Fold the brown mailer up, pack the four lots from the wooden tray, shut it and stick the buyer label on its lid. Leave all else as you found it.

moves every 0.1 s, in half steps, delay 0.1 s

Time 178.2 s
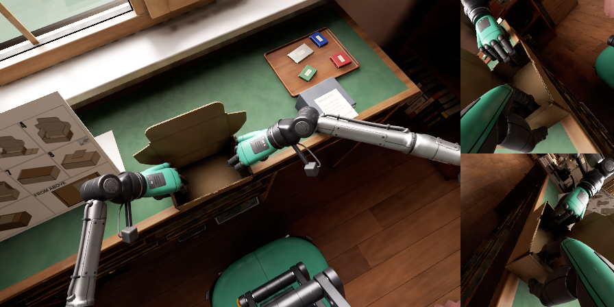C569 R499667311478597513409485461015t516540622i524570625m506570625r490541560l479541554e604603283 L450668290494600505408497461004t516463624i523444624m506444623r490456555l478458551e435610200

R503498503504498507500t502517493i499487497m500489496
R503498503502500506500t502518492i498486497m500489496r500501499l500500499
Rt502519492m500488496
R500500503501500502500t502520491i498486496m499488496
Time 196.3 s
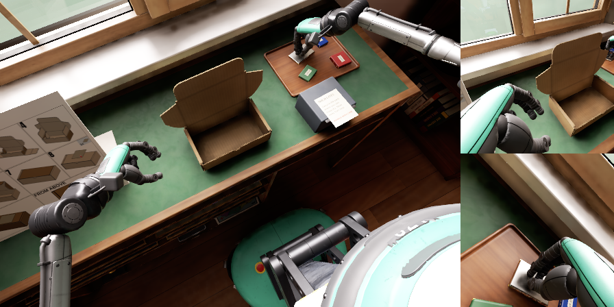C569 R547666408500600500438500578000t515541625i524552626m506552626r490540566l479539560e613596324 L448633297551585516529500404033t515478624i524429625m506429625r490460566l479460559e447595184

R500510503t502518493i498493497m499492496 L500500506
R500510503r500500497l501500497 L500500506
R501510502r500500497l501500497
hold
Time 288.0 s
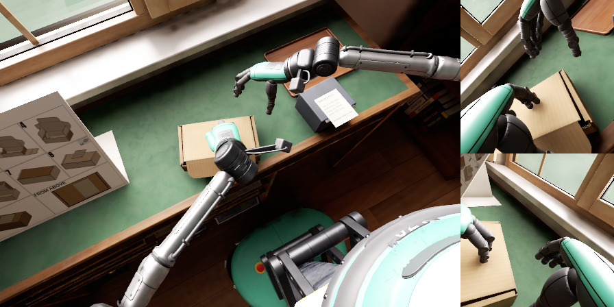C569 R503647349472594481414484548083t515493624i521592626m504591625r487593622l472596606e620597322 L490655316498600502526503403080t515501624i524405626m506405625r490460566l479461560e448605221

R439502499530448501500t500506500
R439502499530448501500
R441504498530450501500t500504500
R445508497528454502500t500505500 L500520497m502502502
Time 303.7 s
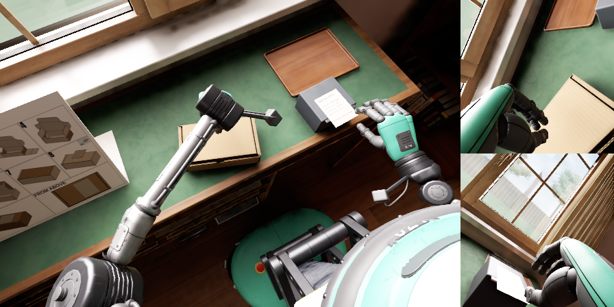C569 R571641329475564572478423561027t515526624i521568625m504568626r487569622l473571609e648600226 L483643327478597488494486401001t515466624i524450626m506450625r490460566l478461560e446597237

Lt500495500
R500506500 Lt500495500
R500534500 Lt500495500
R500562500500502500500 Lt500493498i499504499m500503499r500500499
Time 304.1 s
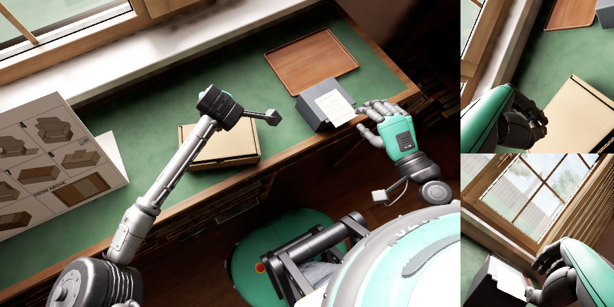C569 R571644329475564572478423561027t515526624i521568625m504568626r487569622l473571609e649600227 L483642327478597488494486401000t515460625i524449626m506450625r490460567l478461560e446597237

R493568511 Lt502479491i497511496m499510495r500500497l501500498
R488552523 Lt503471486i496515493m498514492l501500497
R485528528 Lt504471484i495515492m498514491r500500497
R485510526 Lt504472485r500500497l500500497
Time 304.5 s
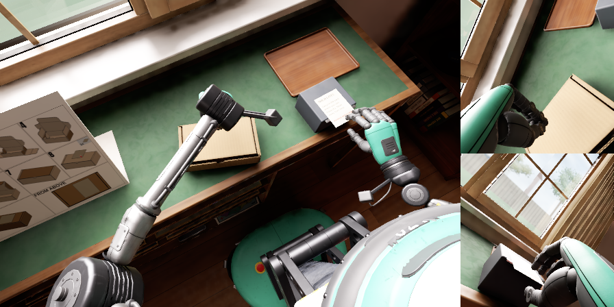C569 R570654332475564573479423560027t515526624i521568625m504568626r487569622l473571609e647606232 L483642327478597488494486401000t515456623i523451625m507452624r490460564l479461557e446597237

R486500524e478518502 Lt505467481i495518491m498515490r500500497
R488498523e480518501 Li494517491r500500497l500500498
Re487510500 Lr500500497l501499498
R497500505 Ll501499498
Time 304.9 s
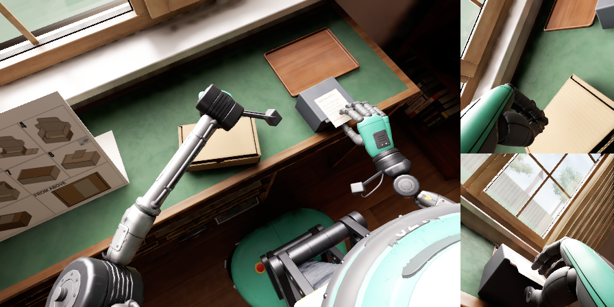C569 R567654336475564572479423561027t515526624i521568625m504568626r487569622l473571609e643610234 L483643327478597488494486401000t516453622i524451625m506453624r490460560l479460555e446597237

Lt504475486i495515493m499512493r500499498l500499498
hold
Lr499499499l500499499
Lt503477488i495515493m499511493r499499499
Lt503478488i495514493r500498499
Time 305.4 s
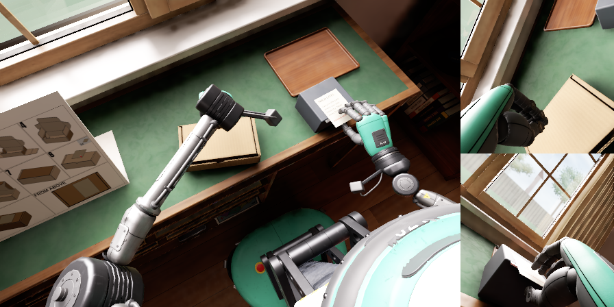C569 R567654337475564572479423561027t515526624i521568625m504568626r487569622l473571609e642611234 L483642327478597488494486401000t516453622i524450625m506453624r490459557l479459552e446597237

Li495513494m499510494
Rt500505500i500495500m500494500r500495500l500495500 Lt504470482i492514493m498514490r500499500
Lr499499500
Ri500495500m500494499r500494500l500495500 Lt504471482r499499499l500500499
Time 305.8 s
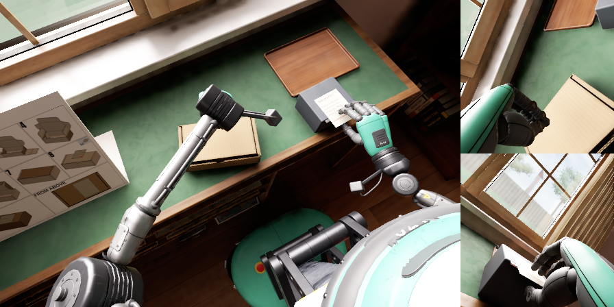C569 R567654337475564572479424561022t515528624i521566625m504565626r487566622l473568610e643610234 L483643327478597488494486401000t516451622i526453624m506452624r490457557l479458552e446597237

Rt500504500i500495500m500494499r500494500l500494500 Lt504473483
Ri500495500m500495500r500494500l500494500 Lm498514491
Rt499504500i500495500m500496500r500494500l500494500 Lt504472483i493515492m498515491
Rt499504500i500495500m500501500r500494500l500494500
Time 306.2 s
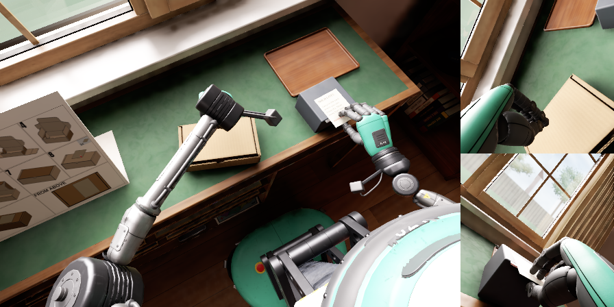C569 R567654337475564572479423561011t516533624i521559625m504558625r487559622l472560610e643610234 L483642327478597488494486401000t516451621i525452625m506452624r489457556l478458551e446597237

Rt500504500i500495500m500501500r500494500l500494500 Lt503480489i495511494m499511493
Rt500505500i500499500r500495500l500495500 Lr500500501l500500501
Rt500502499i500497499m500499500r500499499l500498500 Lt503478488m499512493r500501501
Rt501508497i500495498m500498499r501497499 Lt504473483i493513493m499514491
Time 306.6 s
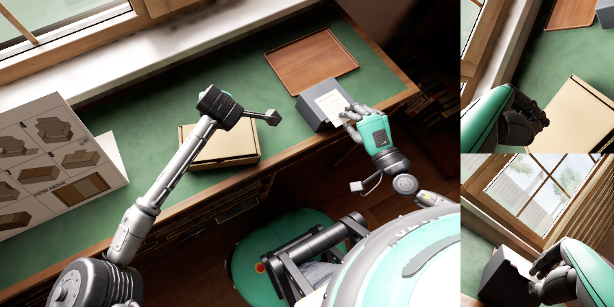C569 R567654337475564573479423561007t515536625i521557626m504559625r487554622l472553610e643610234 L483642327478597488494486401000t516451621i526454624m505453623r490457557l478458552e446597237

Rt502512496i500492497m500496499r501496498 Lt504473483r500500499l501500499
Rt501513496i499491497m500497499r501497499
Ri499491497m500497499r500496498 Li494515492l500500499
R498504501498500501500m500496498
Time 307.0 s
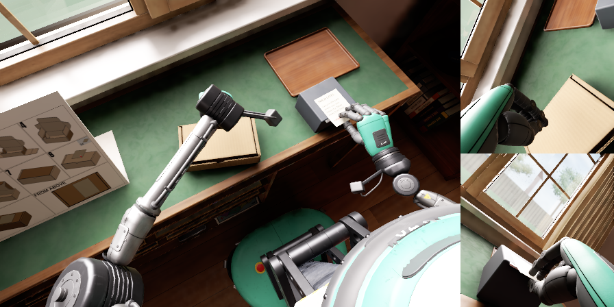C569 R567654337475564573479423560001t515540623i521556626m504557625r487555622l472554610e643610234 L483642327478597488494486401000t516450621i524453624m505453623r490457556l478458551e446597237

Rt501509497i499490497r501495498l500499500
hold
hold
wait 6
R500502500
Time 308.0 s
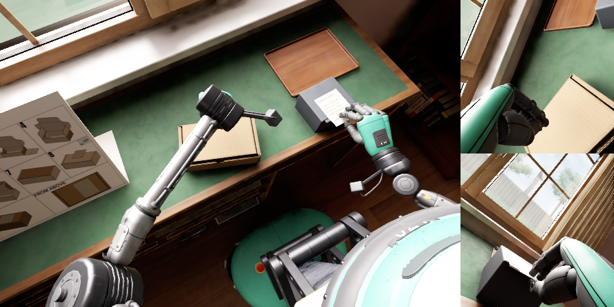C569 R567654337475564573479423560001t515540623i520555626m504557624r488554622l472553610e643610234 L483642327478597488494486401000t516449621i525453624m505453623r490457556l478458551e446597237

R502498499
R503492495
R505484493
R507478489 L502498499
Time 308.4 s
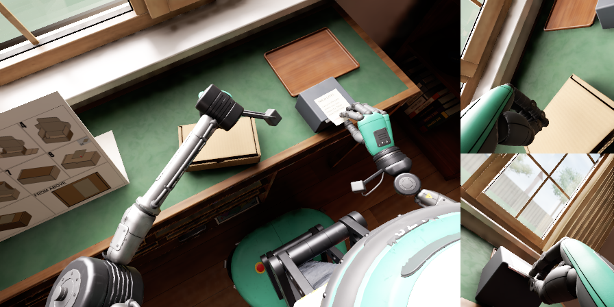C569 R567653337475564573479423560000t515541623i520554626m504555624r488553622l472553610e643610233 L483643327478597488494486401000t516449621i525453624m505453623r490457556l478458551e446597237

R505470488t501509497i500492497m500498500l500499500
R504464489r500498499
R504456492r499500500
R505448493m500497499e494480468
